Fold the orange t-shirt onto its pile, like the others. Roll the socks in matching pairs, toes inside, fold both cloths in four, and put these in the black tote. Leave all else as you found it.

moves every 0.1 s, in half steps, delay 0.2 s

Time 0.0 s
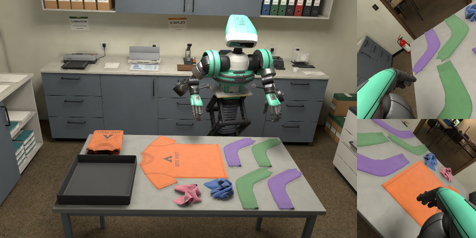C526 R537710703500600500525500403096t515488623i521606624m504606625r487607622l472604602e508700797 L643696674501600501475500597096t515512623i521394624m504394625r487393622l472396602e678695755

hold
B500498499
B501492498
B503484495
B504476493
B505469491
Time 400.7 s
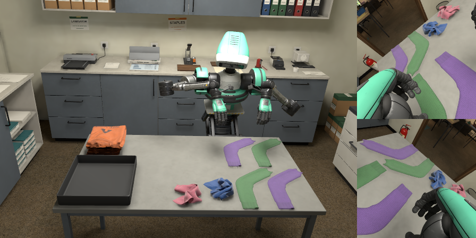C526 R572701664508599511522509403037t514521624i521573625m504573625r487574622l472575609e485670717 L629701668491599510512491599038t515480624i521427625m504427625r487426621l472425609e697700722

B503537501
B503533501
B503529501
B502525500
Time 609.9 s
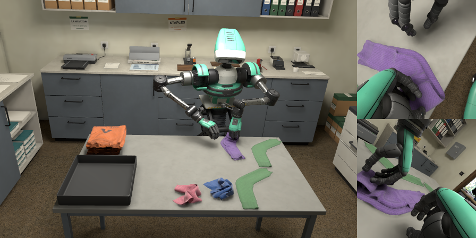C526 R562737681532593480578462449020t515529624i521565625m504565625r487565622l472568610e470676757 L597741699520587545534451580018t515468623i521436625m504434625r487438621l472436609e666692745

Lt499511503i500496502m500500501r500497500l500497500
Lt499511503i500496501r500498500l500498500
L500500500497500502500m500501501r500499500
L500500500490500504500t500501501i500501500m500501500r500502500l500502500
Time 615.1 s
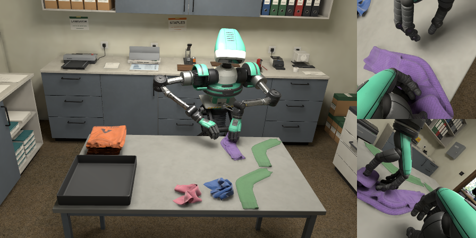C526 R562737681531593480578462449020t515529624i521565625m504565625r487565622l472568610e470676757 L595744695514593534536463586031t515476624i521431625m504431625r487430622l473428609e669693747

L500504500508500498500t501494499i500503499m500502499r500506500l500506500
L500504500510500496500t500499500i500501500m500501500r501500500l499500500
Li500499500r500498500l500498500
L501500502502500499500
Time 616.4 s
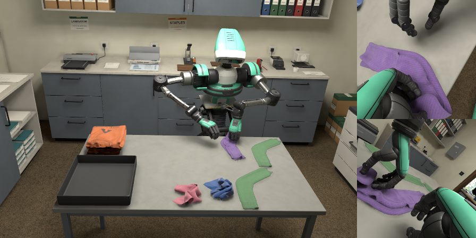C526 R562737681532593480578462449020t515529624i521565625m504565625r487565622l472568610e470676757 L597745698516591538535458584029t515475624i521431625m504432625r487431622l472429609e669693747

L508500516
L508498516
L508498516
L505500516
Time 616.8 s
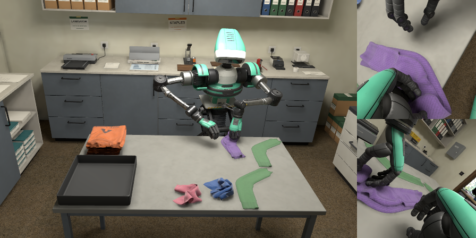C526 R562737681532593480578462449020t515529624i521565625m504565625r487565622l472568610e470676757 L598745702516591538535458584029t515475624i521431625m504432625r487431622l472429609e672693748

L504500510
hold
hold
hold
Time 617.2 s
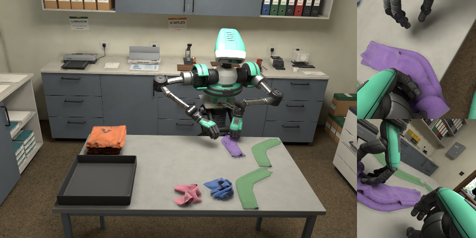C526 R562737681531593480578462449020t515529624i521565625m504565625r487565622l472568610e470676757 L599745704516591538535458584029t515475624i521431625m504432625r487431622l472429609e674694749

hold
hold
hold
hold
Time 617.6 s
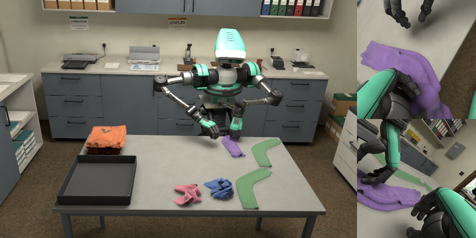C526 R562737681531593480578462449020t515529624i521565625m504565625r487565622l472568610e470676757 L599745704516591539535458584029t515475624i521431625m504432625r487431622l472429609e674694749

hold
L501496502490500504500r500501500l500501500
L502494503479500508500t500496500i500502500m500501500r500506500l500505500
L502494508474500511500t500498500r500501500l500501500
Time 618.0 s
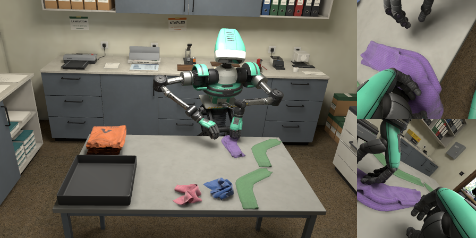C526 R562737681532593480578462449020t515529624i521565625m504565625r487565622l472568610e470676757 L599745704516591538535459584029t515475624i521431625m504432625r487431622l472429609e674694749

L502494508474500511500t500497500m500501500r500504500l500504500
L503492505474500511500t501493498i500504499m500503499r500504500l500504500
L503492505474500511500t500501500i500501500m500501500r500499500l500499500
L501494506472500512500t500502500
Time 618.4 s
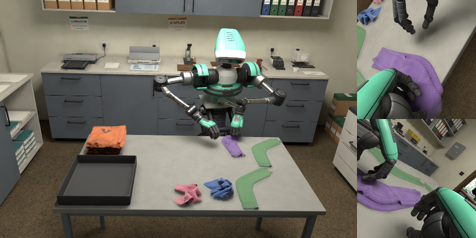C526 R562737681532593480578462449020t515529624i521565625m504565625r487565622l472568610e470676757 L599744704509598520538478590024t515472624i521433625m504433625r487435622l472433609e681695753

L501496506472500512500e532508530
L502496508472500512500
L502496508471500513500
L503496505470500512500
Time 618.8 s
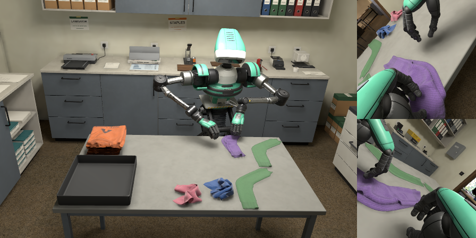C526 R562737681532593480578462449020t515529624i521565625m504565625r487565622l472568610e470676757 L600742705500600499539501592024t515473624i521434625m504434625r487433622l472431609e688697759

L503496505471500511500t500501500i500499500m500499500r500499500l500499500
L503496505474500511500
L501496506474500511500t500499500i500501500m500501500r500501500l500501500
L502496508476500510500t500497500i500502500l500501500
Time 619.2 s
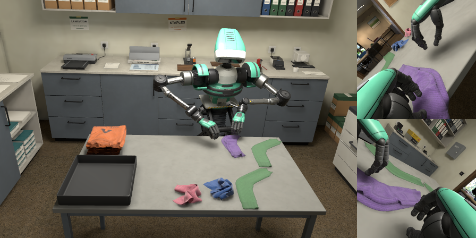C526 R562737681532593480578462449020t515529624i521565625m504565625r487565622l472568610e470676757 L600741705490596476538526589025t515473624i521433625m504433625r487432622l472431609e695702768

L504498510480500510500t500499500i500501500m500502500r500502500l500502500
L505500509480500510500t500498500i500501500e513514529
L505500509479500508500t501493498i500504499m500503499r500502500l500502500
L504500510477500509500t500501500i500499500m500501500
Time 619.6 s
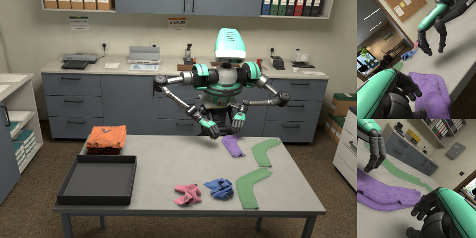C526 R562737681532593480578462449020t515529624i521565625m504565625r487565622l472568610e470676757 L600740706483590460535543583021t515471624i521435625m504435625r487434622l472432609e698706775

L504500510476498510500t500496499i500502499m500502499r500502500l500502500
L505500509474498511500t499503502i500500501m500501501
L505500509476500510500t500499500i500501500m500501500r500502500l500502500
L503500505492500502500t501490497i500505499m500503499
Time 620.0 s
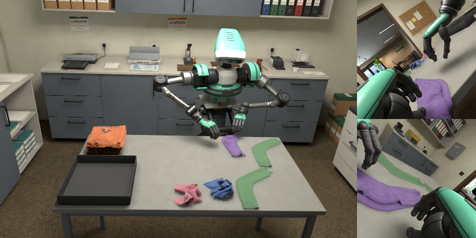C526 R562737681532593480578462449020t515529624i521565625m504565625r487565622l472568610e470676757 L601740708478582447532558575017t515468623i521437625m504437625r487436622l472434609e699710781

L500500500511500495500t500499500i500501500m500501500
L497500499521500492500t500496500i500502500m500501500
L497500499524500490500t499505502i500499501m500500501r500501500l500501500
L500500500526500489500t500501500m500501500
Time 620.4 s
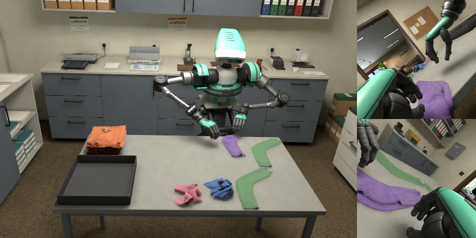C526 R562737681531593480578462449020t515529624i521565625m504565625r487565622l472568610e470676757 L601740708477581446531559575011t516465623i521439625m504439625r487438622l472436609e700712784

L502500499526500489500t500495498i500504499m500503499e497468460
L500500500526500489500t500501501i500501500m500500501
L499500498526502489500i500499500m500499500
L499500498526502489500i500498501
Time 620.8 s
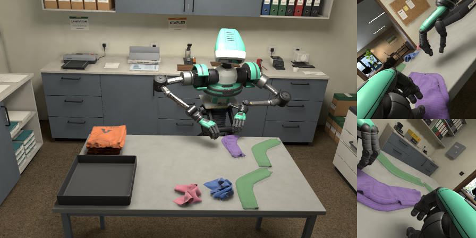C526 R562737681531593480578463449020t515529624i521565625m504565625r487565622l472568610e470676757 L601741709484591462535541584008t515464623i521441625m504440625r487439622l472437609e699707777

L499500498528500488500
L499500498528500488500
L499500498526500489500
L497502499526500489500
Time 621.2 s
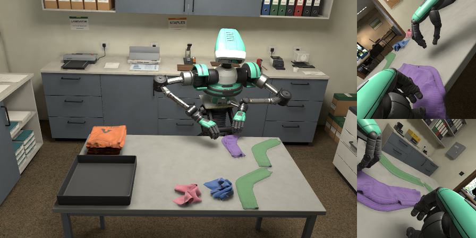C526 R562737681531593480578462449020t515529624i521565625m504565625r487565622l472568610e470677757 L601742709492598481538521590013t515467625i521439626m504439625r487439622l472437609e697702769

L499502498526500489500t500501500i500499500r500499500l500499500
L499502498526500489500
L500502500523500491500t500502500i500498500m500498501r500498500l500498500
L499502503508500498500t500502500i500497500m500497501r500497500l500498500
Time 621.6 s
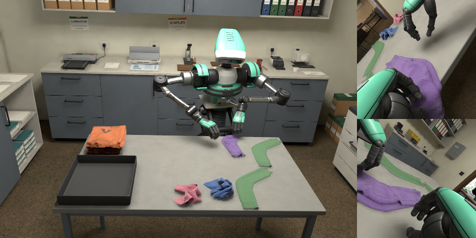C526 R562737681531593480578462449020t515529624i521565625m504565625r487565622l472568610e470677757 L602742709500600500539500592014t515468625i521439626m504439625r487438622l472436609e692698762

L501502506490500504500i500498500m500498500r500498500
L504502510485500507500t500504500i500496500m500496500r500497500l500496500
L506502510485500507500t500502500i500499500m500499500r500499500l500498500
L504504507487500506500t500505500i500496500m500495500r500495500l500495500
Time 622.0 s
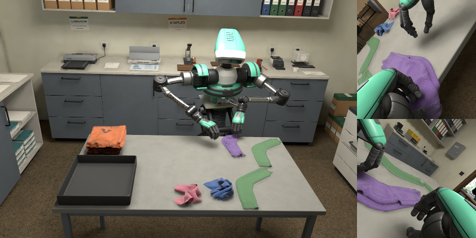C526 R562737681532593480578462449020t515529624i521565625m504565625r487565622l472568610e470677757 L602743710501600501539498592020t515470625i521436626m504436625r487435622l472433609e692698762

L504504507489500505500t500501500i500499500m500499500r500498500l500499500e515502517
L502502508490500504500t500505500i500495500m500495500r500495500l500495500
L502502508490500504500t500501500i500499500m500499500r500499500l500499500
L502502508493500504500t500506500i500494500m500494500r500494500l501494500
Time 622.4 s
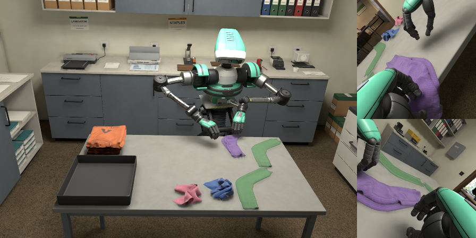C526 R562737681532593480578462449020t515529624i521565625m504565625r487565622l472568610e470677757 L603744712497600493539508592027t515474625i521432626m504432626r487431622l472430609e695699766

L504504507493500504500t500501500i500499500m500499500r500499500l501499500
L503506505485500507500t500505500i500496500m500496500r500496500l500496500
L500508504477500509500t500501500i500499500m500499500r500500499l500499500
L503508505476500510500t500503500i500497500m500497500r500497500l500497500
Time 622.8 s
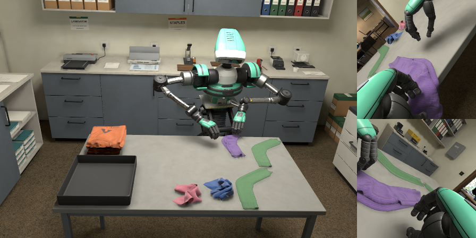C526 R562737681532593480578462449020t515529624i521565625m504565625r487565622l472568610e470677757 L603744713493599485539516591034t515478625i521429626m504428626r487428622l473426609e697701770

L503508505474500511500i500499500m500499500r500499500l500499500
L502508503474500511500t501503500i500497500m500497500r500497500l500498500
L500508504476498510500t501501500i500499500m500499500r500499500
L500508504477498509500t500503500i500497500m500497500r500497500l500497500
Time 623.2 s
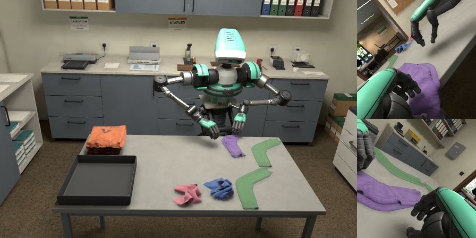C526 R562737681532593480578462449020t515529624i521565625m504565625r487565622l472568610e470677757 L603746713486593467537536586040t515481625i521426626m504426626r487425622l473423609e700706778

L502508503477500509500t500502500i500499500m500499500r500499500l500498500e505518532
L502510503477500509500t500503500i500497500m500497500r500497500l500497500e504516530
L501510502479500508500i500499500m500499500r500499500l500499500e500518531
L501508502482500509500t500503500i500497500m500497500r500497500l500497500e497520530
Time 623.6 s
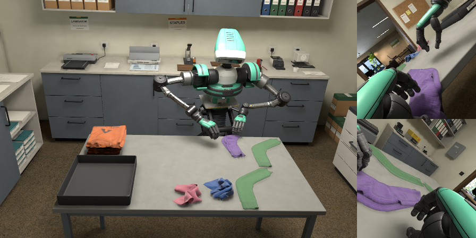C526 R562737681532593480578462449020t515529624i521565625m504565625r487565622l472568610e470677757 L603747713480586454534550580044t515483625i521424626m504424626r487423622l473421609e701710783

L501508502482500509500t500500499i500500499m500500499r501500500l500500499e499520529
L502506499481500507500l500501500
L500504496481500507500t500497500i500503500m500503500r500503500
L500502496479500508500t500495500m500501500l500502500
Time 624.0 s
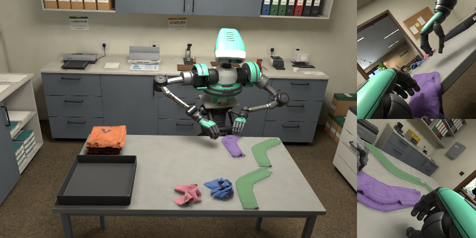C526 R562737681531593480578463449020t515529624i521565625m504565625r487565622l472568610e470676757 L603749713475578442530563572048t515485624i521422625m504422625r488421622l473419609e701714790

L500504496477498509500t500499500i500501500m500501500l500502500
L498504497477500509500t500497500i500502500m500501500r500502500l500503500
L497504495477500509500t501491499i500505500m500503500r500503500l500503500
L499504494474500511500t500498500i500503500m500504500l500503500
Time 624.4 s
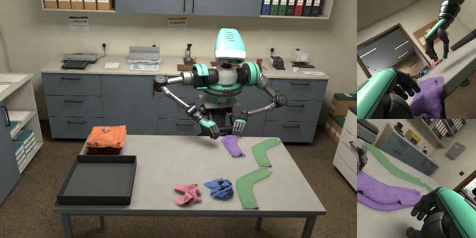C526 R562737681531593480578462449020t515529624i521565625m504565625r487565622l472568610e470676757 L603749712471566431526575561042t515481624i521424625m504423625r487424622l472422609e699718794

L500504496474500511500t500492499i500504500
L499502498484500508500t499503501i500499500
Li500499500
L500500500
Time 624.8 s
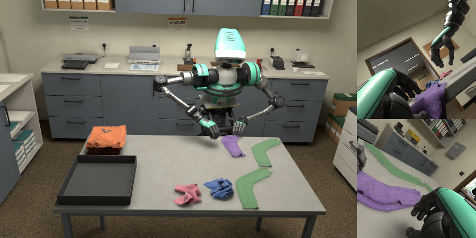C526 R562737681531593480578462449020t515529624i521565625m504565625r487565622l472568610e470676757 L602750711466551421520586547032t515475624i521429625m504427625r487426622l472425609e697722797

Lt500502500
hold
hold
L500498500509500495500t500499500r500502500l500502500e506492494
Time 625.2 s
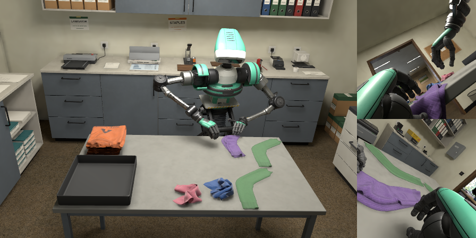C526 R562737681531593480578462449020t515529624i521565625m504565625r487565622l472568610e470676757 L602750710466550420519587546036t515479625i521427625m504428625r487427622l472425609e696723797

L499500498518500491500m500499500
L499500498523500491500t501495499i500502500m500501500r500505500l500505500
L499498498523500491500t500499500r500501500l500501500
L499498498523500491500t500497500m500501500r500503500l500503500
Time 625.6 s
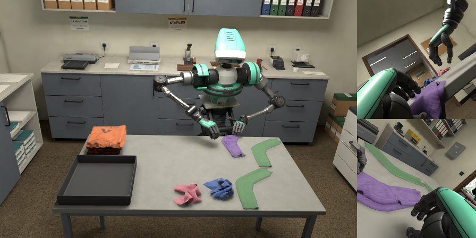C526 R562737681531593480578462449020t515529624i521565625m504565625r487565622l472568610e470676757 L602750710469560426523580555035t515477624i521428625m504427625r487429622l472427609e697721796

L498500497523500491500t500501500m500501500r500498500l500498500
L498500497524500490500t500501500
L497500499524500490500t500504500i500497500m500498500r500495500l500495500
L500500500520500490500
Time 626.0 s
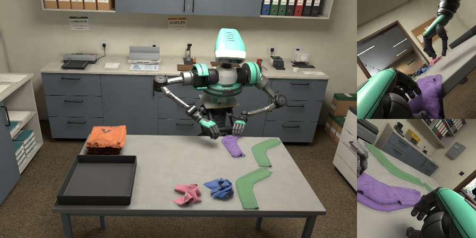C526 R562737681531593480578462449020t515529624i521565625m504565625r487565622l472568610e470676757 L602751710473573437528568568032t515476624i521429625m504429625r487429622l472428609e698718792

L500498504515502493500t500503500m500497500l500497500
L501498506513500494500t500504500i500497500m500496500r500497500l500496500
L501500506513500494500m500498500l500497500
L502500503511500495500t500505500i500495500m500496500r500495500l500495500
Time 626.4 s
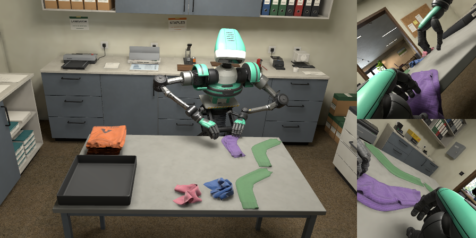C526 R562737681531593480578462449020t515529624i521565625m504565625r487565622l472568610e470676757 L602751711478582447532557575040t515480624i521426625m504425625r487425622l472423609e699715788

L503500505510500496500t500503500i500498500m500498500r500497500l500498500
L501500506510500496500t500506500i500495500m500495500r500494500l500495500
L501500506508500498500t500502500i500498500m500498500r500498500l500498500
L501500506508500498500t500506500i500494500m500493500r500494500l501497500
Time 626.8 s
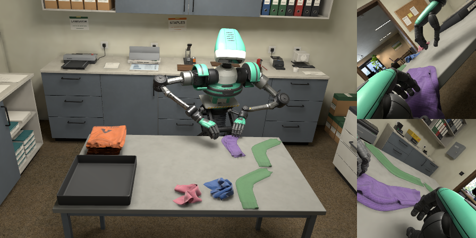C526 R562737681531593480578462449020t515529624i521565625m504565625r487565622l472568610e470676757 L603751712480586453534551579047t515484624i521422625m504422625r487421622l472419609e700714786

L503500505508500498500m500495500l501497500
hold
Ll500498500
hold
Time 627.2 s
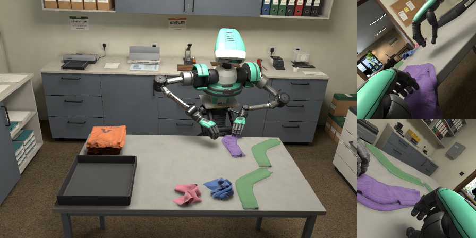C526 R562737681531593480578462449020t515529624i521565625m504565625r487565622l472568610e470676757 L603752713482589458535546582060t515490624i521416625m504415625r487415622l473414609e700712785

hold
R506496487503504501500
R514490473507510503500
R525488461512516504500
R532486452513520506500e529490447
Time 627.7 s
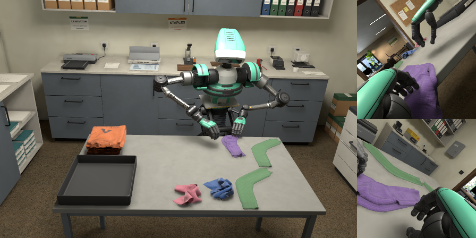C526 R563737678530593481576465446020t515529624i521565625m504565625r487565622l472568610e471676754 L603752713482589458535546582061t515491624i521415625m504415625r487415622l473413609e700712785

R533488451513520506500e535488443
R536490455513522506500
R537494461515522505500
R539494464514522503500
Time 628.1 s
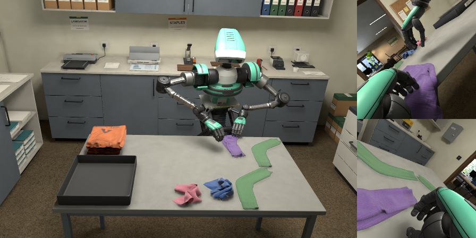C526 R569735669524596486570473434020t515529624i521565625m504565625r487565622l472568610e476675745 L603752713482589458535546582061t515491624i521415625m504415625r487415622l473413609e700712785

R542498469514524503500
R545500475514524503500
R552506478514526501500
R557512479516526500500e558498453
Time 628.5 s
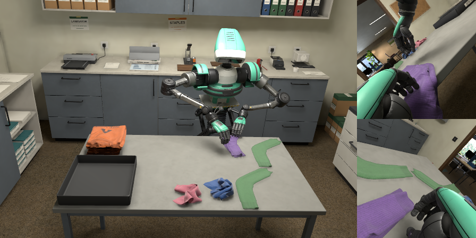C526 R577734662519598493558483420020t515529624i521565625m504565625r487565622l472568610e485674735 L603752713482589458535546582061t515491624i521415625m504415625r487415622l473413609e700712785

R560516482516526500500e562498455 Le501496494
R556516484515526498500
R542516488513526499500
R525520494513522499500
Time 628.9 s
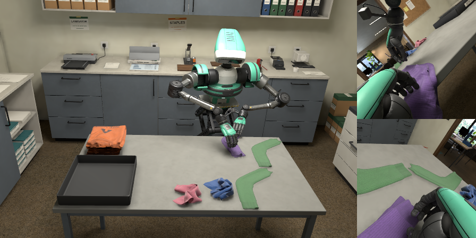C526 R591737657519598502539494408020t515529624i521565625m504565625r487565622l472568610e500675723 L603751713482589458535546582061t515491624i521415625m504415625r487415622l473413609e700711784

R511516498507514500500
R503516501
R500518500500500500500
R500518500
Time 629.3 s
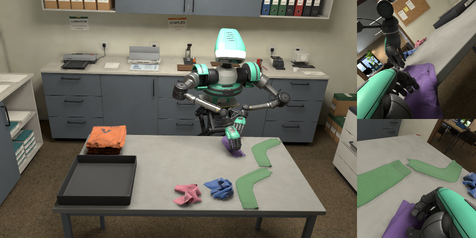C526 R594741657520598506529500404020t515529624i521565625m504565625r487565622l472568610e505676720 L603752713482589458535546582061t515491624i521415625m504415625r487415622l473413609e700711784

R500516500
R500516500
R500514500
R499508503
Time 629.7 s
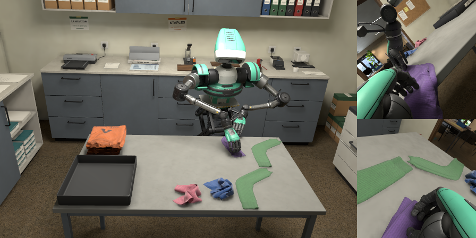C526 R594745657520598506529500404020t515529624i521565625m504565625r487565622l472568610e506678720 L603752713482589458535546582061t515491624i521415625m504415625r487415622l473413609e700711784

R499504503
R500502500
hold
Rr500501500
hold
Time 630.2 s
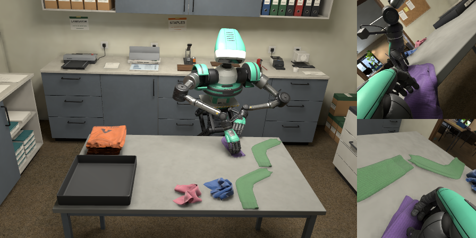C526 R594746657520598506529500404020t515529624i521565625m504564625r488565621l472568610e506679720 L603752713482589458535546582061t515491624i521415625m504415625r487415622l473413609e700711784

hold
L501496502
R499502498 L501492502
R498502497 L502488503
R499502494m500501501r500501500 L500488504
R499502491 L501492506494500501500
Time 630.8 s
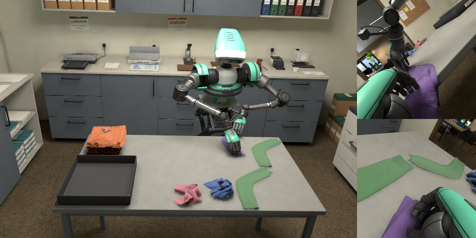C526 R594746656520598506529500404020t515529624i521565625m504564625r488565621l472568610e506679720 L603751714482589458535546582061t515491624i521415625m504415625r487415622l473413609e701711784

R498502489 L503496505489500505500m500501500r500501500
R497502488 L504500507485500507500
R497502483m500502501 L504502507481500507500t500499500i500501500
R496502479m499503501 L504504507481500507500
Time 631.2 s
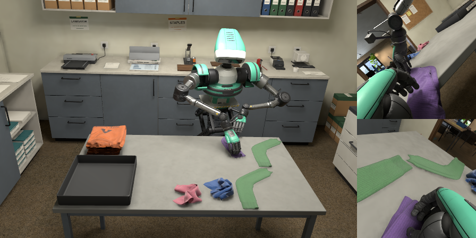C526 R594746654520598506529500404020t515529624i521565625m504564625r488565621l472568610e507679720 L604749715479585452533552578061t515491624i521415625m504415625r487415622l473413609e702712788

R495502477r500502501e511496495 L502502508482500509500l500501500
R496502474e511496495 L503502505480500510500m500501500
R497502472m500503501e513500494 L503504505479500508500
R495502468e515502493 L502506508481500507500
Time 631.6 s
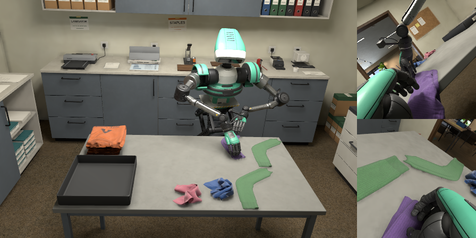C526 R593746650520598506529500404020t515529624i521565625m504564625r488566622l472568610e508679719 L604749716475577442530563571060t515490624i521416625m504416625r487415622l473414609e702714793

R494502466r499501500 L502504508481498507500r500501500
R494502464 L503504505480498510500t500499500i500501500
R494504464 L503506505482500509500
R495504468 L502506503485500507500
